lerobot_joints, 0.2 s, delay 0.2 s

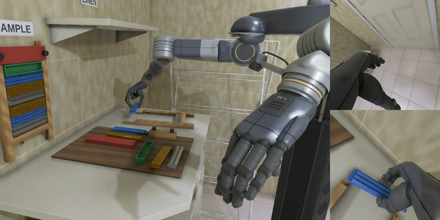R joints 46 88 110 65 -57 -66 -90, 287 -725 74, 0 0 -100, 81 -58 0, 27, tips 15 25 124, 24 66 126, 6 67 125, -10 42 56, -22 42 51. L joints 46 63 -57 106 43 -97 35, 522 217 221, 0 0 -100, -100 0 0, 96, tips 15 12 123, 21 -106 124, 4 -106 125, -13 -107 122, -28 -104 102. Torso joints 630. Base. Camera 817 430 426, -51 -81 -28, -85 52 4
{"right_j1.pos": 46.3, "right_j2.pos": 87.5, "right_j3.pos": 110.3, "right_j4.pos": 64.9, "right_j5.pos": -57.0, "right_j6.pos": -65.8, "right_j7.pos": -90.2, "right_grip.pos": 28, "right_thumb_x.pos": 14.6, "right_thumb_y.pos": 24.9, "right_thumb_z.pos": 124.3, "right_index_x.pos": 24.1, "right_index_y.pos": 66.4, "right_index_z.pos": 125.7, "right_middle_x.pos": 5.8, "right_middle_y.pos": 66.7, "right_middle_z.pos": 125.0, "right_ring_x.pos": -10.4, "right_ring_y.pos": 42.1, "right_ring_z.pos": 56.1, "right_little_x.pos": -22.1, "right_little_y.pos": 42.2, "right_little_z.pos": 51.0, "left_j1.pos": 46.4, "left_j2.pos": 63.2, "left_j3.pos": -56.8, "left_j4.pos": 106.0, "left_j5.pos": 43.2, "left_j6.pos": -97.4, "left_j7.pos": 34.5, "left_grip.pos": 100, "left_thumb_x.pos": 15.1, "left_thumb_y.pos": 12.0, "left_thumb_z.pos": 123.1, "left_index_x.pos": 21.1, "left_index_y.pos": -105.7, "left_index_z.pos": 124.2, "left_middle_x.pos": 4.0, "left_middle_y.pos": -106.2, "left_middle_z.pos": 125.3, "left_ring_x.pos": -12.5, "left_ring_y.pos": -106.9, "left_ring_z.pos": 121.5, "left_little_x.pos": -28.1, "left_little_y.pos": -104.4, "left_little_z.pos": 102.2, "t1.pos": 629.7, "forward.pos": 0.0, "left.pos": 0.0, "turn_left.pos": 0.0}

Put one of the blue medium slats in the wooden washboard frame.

{"right_j1.pos": 47.9, "right_j2.pos": 83.7, "right_j3.pos": 110.8, "right_j4.pos": 60.5, "right_j5.pos": -54.6, "right_j6.pos": -61.3, "right_j7.pos": -87.8, "right_grip.pos": 13, "right_thumb_x.pos": 16.3, "right_thumb_y.pos": 42.1, "right_thumb_z.pos": 120.0, "right_index_x.pos": 22.9, "right_index_y.pos": 57.0, "right_index_z.pos": 123.4, "right_middle_x.pos": 5.5, "right_middle_y.pos": 58.3, "right_middle_z.pos": 122.0, "right_ring_x.pos": -10.6, "right_ring_y.pos": 42.3, "right_ring_z.pos": 56.0, "right_little_x.pos": -21.7, "right_little_y.pos": 42.2, "right_little_z.pos": 50.8, "left_j1.pos": 46.4, "left_j2.pos": 63.1, "left_j3.pos": -56.8, "left_j4.pos": 106.0, "left_j5.pos": 43.2, "left_j6.pos": -97.3, "left_j7.pos": 34.5, "left_grip.pos": 100, "left_thumb_x.pos": 15.1, "left_thumb_y.pos": 12.0, "left_thumb_z.pos": 123.1, "left_index_x.pos": 21.1, "left_index_y.pos": -105.7, "left_index_z.pos": 124.2, "left_middle_x.pos": 4.0, "left_middle_y.pos": -106.2, "left_middle_z.pos": 125.3, "left_ring_x.pos": -12.5, "left_ring_y.pos": -106.9, "left_ring_z.pos": 121.5, "left_little_x.pos": -28.1, "left_little_y.pos": -104.4, "left_little_z.pos": 102.2, "t1.pos": 629.8, "forward.pos": -0.2, "left.pos": 0.0, "turn_left.pos": 0.0}
